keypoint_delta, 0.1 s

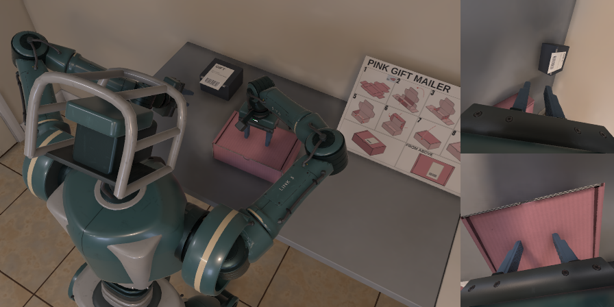R 82 1016 832, 0 100 0, -89 0 45, 60. L -138 962 951, 48 65 59, 40 -76 51, 28. Base. Camera 1964, 0 80 60, 100 0 0

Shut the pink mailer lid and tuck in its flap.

R501506501502500496494500500 L502526544513484499514489505 B500500500
